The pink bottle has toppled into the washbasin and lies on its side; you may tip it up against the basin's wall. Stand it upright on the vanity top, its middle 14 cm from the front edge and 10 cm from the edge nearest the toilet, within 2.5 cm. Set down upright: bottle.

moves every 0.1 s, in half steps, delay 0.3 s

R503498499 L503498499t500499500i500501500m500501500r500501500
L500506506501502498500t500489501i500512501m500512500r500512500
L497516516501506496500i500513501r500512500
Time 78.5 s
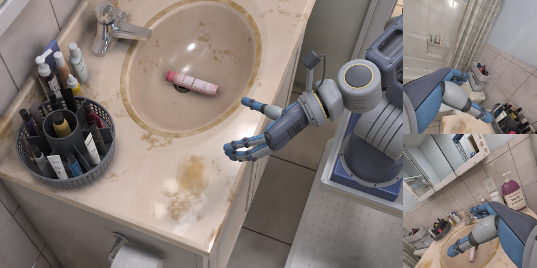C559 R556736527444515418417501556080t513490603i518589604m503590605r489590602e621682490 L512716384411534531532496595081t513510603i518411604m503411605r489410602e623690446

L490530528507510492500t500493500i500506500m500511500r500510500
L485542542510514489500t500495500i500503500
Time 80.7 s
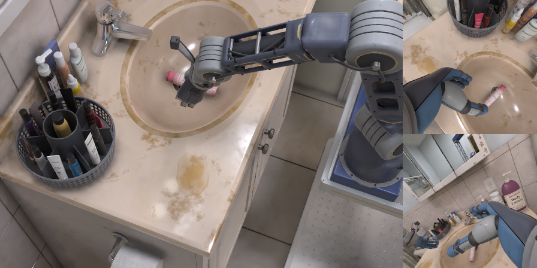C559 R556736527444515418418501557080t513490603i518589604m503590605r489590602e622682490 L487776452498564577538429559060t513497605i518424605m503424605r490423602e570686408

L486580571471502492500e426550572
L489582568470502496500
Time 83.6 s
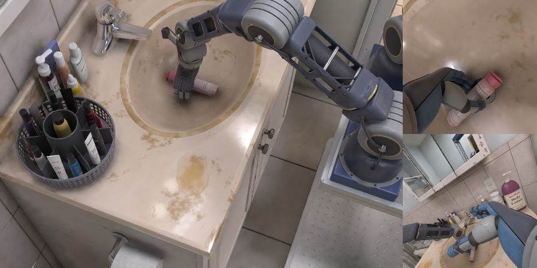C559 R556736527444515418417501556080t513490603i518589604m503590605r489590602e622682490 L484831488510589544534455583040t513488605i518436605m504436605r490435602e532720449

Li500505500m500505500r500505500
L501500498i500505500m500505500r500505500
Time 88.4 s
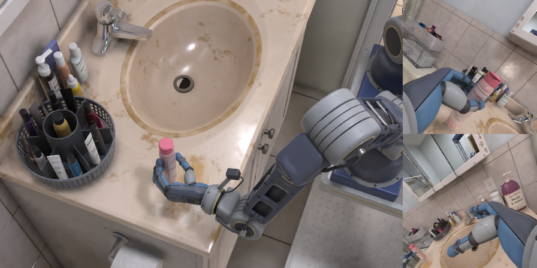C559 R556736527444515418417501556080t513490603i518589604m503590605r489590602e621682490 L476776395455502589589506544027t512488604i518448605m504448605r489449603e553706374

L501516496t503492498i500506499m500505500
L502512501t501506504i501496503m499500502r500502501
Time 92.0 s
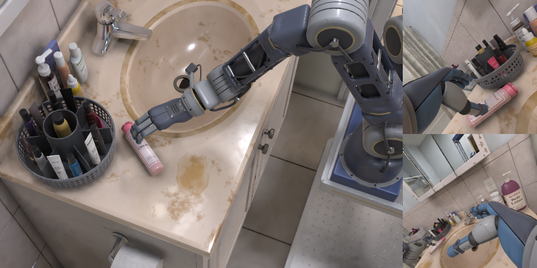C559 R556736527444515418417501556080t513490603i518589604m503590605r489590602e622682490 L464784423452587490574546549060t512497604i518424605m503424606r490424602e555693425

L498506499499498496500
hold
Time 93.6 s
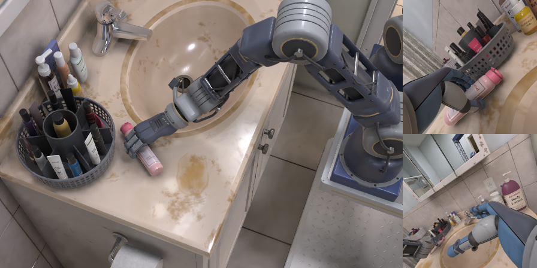C559 R556736527444515418417501556080t513490603i518589604m503590605r489590602e622682490 L457800421459590489577541549037t512488604i518438605m503439606r490438602e542702425

Li500506500m500506500r500505500
Li500506500m500500499r500505500
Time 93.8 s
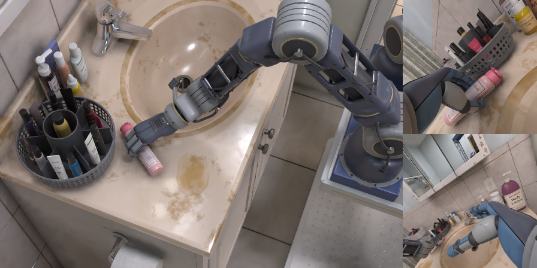C559 R556736527444515418417501556080t513490603i518589604m503590605r489590602e621682490 L457800421459591489577541549034t512488604i518441605m503442606r490441602e542702425

Lt500498500i500501500m500502499r500507500
Lt501489499i499504498m500504498
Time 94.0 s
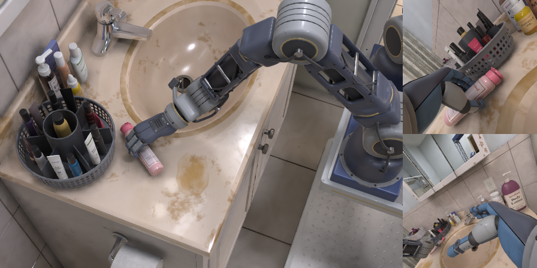C559 R556736527444515418417501556080t513490603i518589604m503590605r489590602e621682490 L457800421459591489577541549031t512488604i518444606m503445606r490444602e542702425

L503506499t501482497i499508497m500506498r500502499
L503504499t502477496i499510497m500507498r500504498
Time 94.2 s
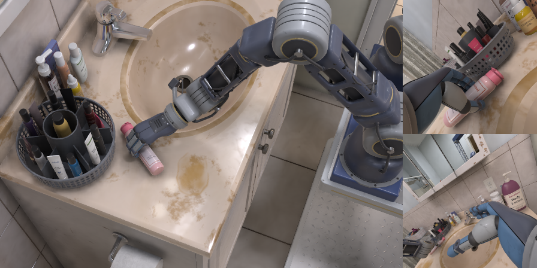C559 R556736527444515418417501556080t513490603i518589604m503590605r489590602e621682490 L457800421459590489577541549031t513489604i518446606m503445606r490446602e542702425

L505492498501500503500i500510497
L506474496504500508500t501478496i500511497m501508498r500504499
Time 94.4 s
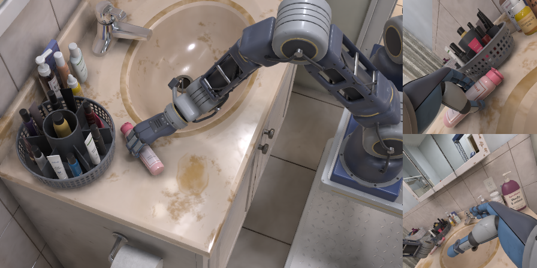C559 R556736527444515418417501556080t513490603i518589604m503590605r489590602e621682490 L457800421459590489577541549029t513488604i518446605m503446605r489447603e542702425

L509450493507504515500i500512496
L513434488510508520500r501503499
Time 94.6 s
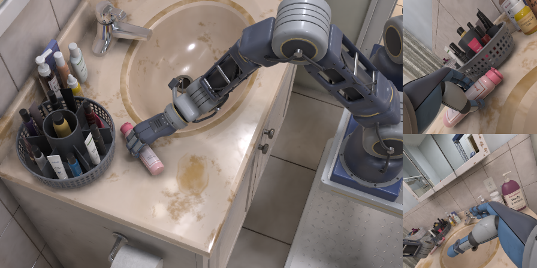C559 R556736527444515418417501556080t513490603i518589604m503590605r489590602e621682490 L458800421458590489577541549028t514486604i517446605m503446606r489447602e542702425

L517434483515510524500
L518440479519510526500
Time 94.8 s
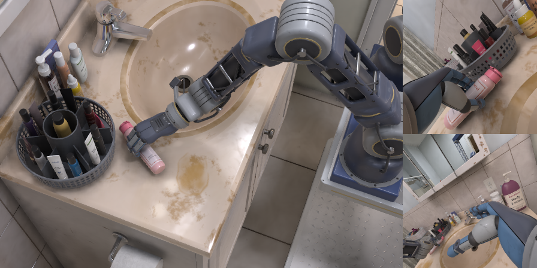C559 R556736527444515418417501556080t513490603i518589604m503590605r489590602e622682490 L458795420454588492575544550028t514487604i518446605m503447606r489448602e545699424

L518454479517510523500
L515466482513510517500
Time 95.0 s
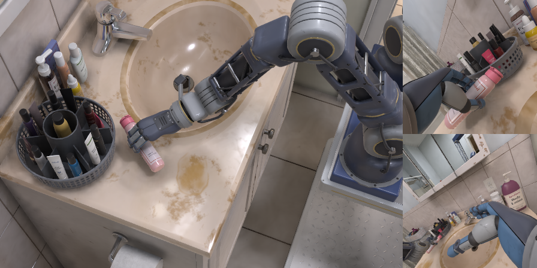C559 R556736527444515418417501556080t513490603i518589604m503590605r489590602e622682490 L459790419448585496573547549028t514487604i518446605m504447606r489448602e548697422

L511478487509506510500t498478495m500507497
L507486492506504506500
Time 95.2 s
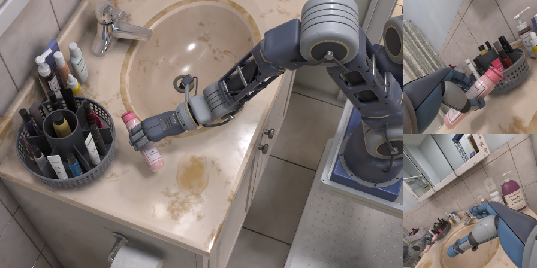C559 R556736527444515418417501556080t513490603i518589604m503590605r489590602e622682490 L461783417439579506570551550028t514487605i518446605m504447606r490448602e554693417

L504492495
hold
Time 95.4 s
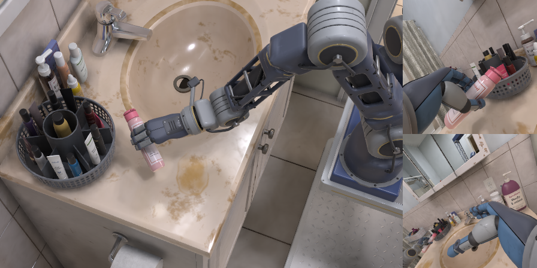C559 R556736527444515418417501556080t513490603i518589604m503590605r489590602e622682490 L462780416436576511570552550028t514487604i518446605m504447606r490448602e555692415

hold
hold
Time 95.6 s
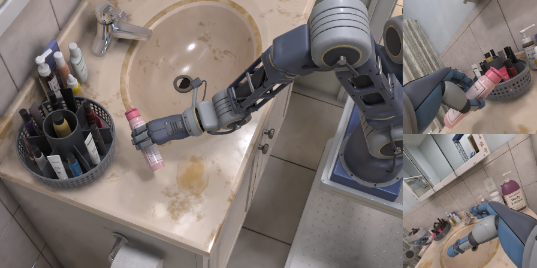C559 R556736527444515418417501556080t513490603i518589604m503590605r489590602e622682490 L462780415435575512569552550028t513487604i518446605m503447606r490447602e556692414

L506492496505500504500
L507486492507504509500
L511484487512508513500
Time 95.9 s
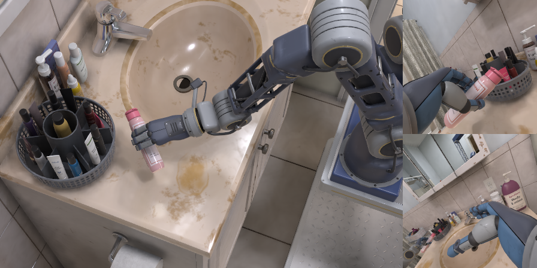C559 R556736527444515418417501556080t513490603i518589604m503590605r489590602e622682490 L462780415435575512569552550028t513487604i518446605m503447606r490447602e556692414

L512486483518510515500
L516484478526510517500
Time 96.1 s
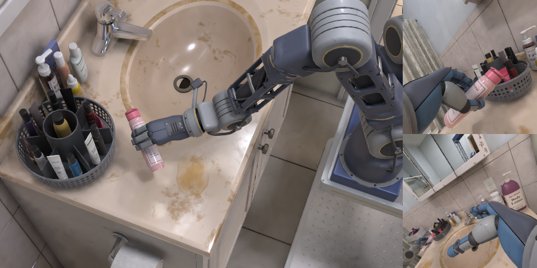C559 R556736527444515418417501556080t513490603i518589604m503590605r489590602e622682490 L462779415433573514568552551028t513487604i518446605m503447606r490447602e557692413

L518484472530512517500
L518486468531514515500
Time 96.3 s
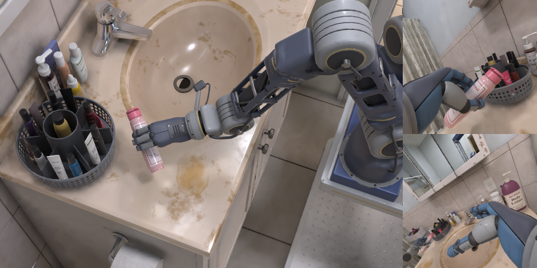C559 R556736527444515418417501556080t513490603i518589604m503590605r489590602e622682490 L463777413430569520567553551028t513487604i518446605m503447606r490447602e557692410

L518488468533514514500
L518490468534514512500e500512447
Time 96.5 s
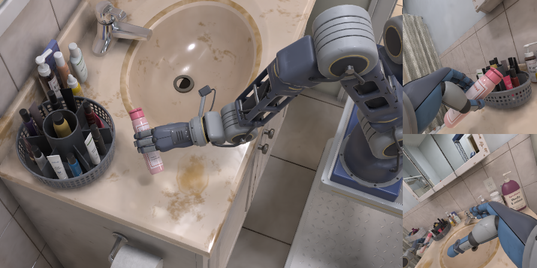C559 R556736527444515418417501556080t513490603i518589604m503590605r489590602e622682490 L465775411427562529566552554028t513487604i518446605m503447606r490447602e557692406

L518492468532514511500
L516496467533514509500
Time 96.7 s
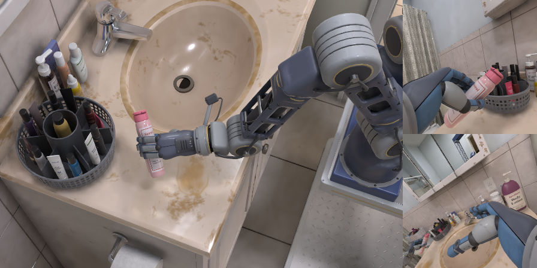C559 R556736527444515418417501556080t513490603i518589604m503590605r489590602e622682490 L466774408426554540566549556028t513487604i518446605m503447606r490447602e557693401

L515498469533516507500
L514502471534516506500i500510497
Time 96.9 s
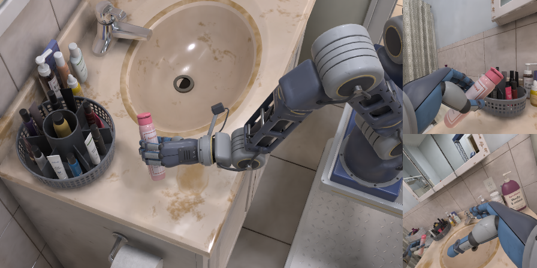C559 R556736527444515418417501556080t513490603i518589604m503590605r489590602e622682490 L468773405426545550567545559028t513487604i518446605m503447606r490447602e557694395

L514504473534516506500
L513506475534518506500
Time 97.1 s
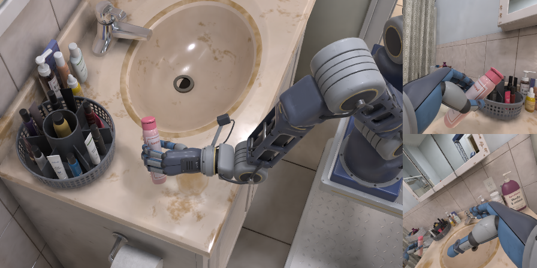C559 R556736527444515418417501556080t513490603i518589604m503590605r489590602e622682490 L470772402428536559569540560028t512487604i518446605m503447606r490447602e556696390

L510510476533518503500
L510512478533518503500
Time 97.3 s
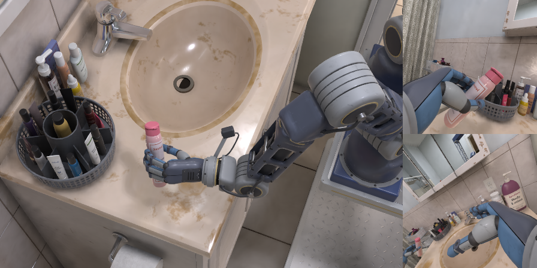C559 R556736527444515418417501556080t513490603i518589604m503590605r489590602e622682490 L471772399431526568572533561028t512487604i518446605m503447606r490447602e555699385

L509514480533520503500
L508516482531520502500
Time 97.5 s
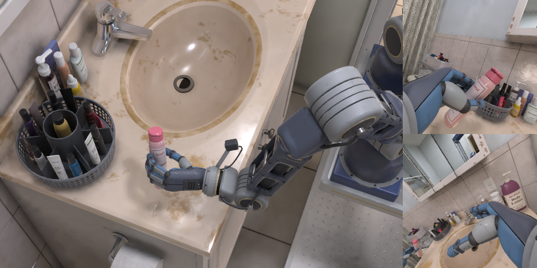C559 R556736527444515418417501556080t513490603i518589604m503590605r489590602e622682490 L472773397436516575576527559028t512487604i518446605m503446606r490447602e554703379

L508518484527518501500
L507520486523516500500
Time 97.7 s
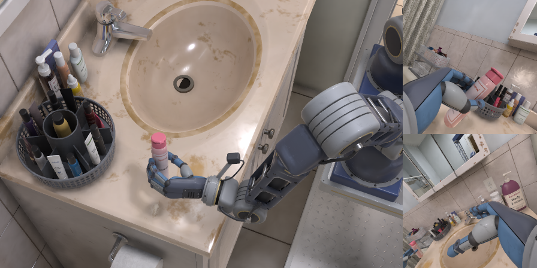C559 R556736527444515418417501556080t513490603i518589604m503590605r489590602e622682490 L473774395441506580580520557028t512487604i518446605m503446606r490447602e552707374

L507524487520514498500
L505526491513508498500
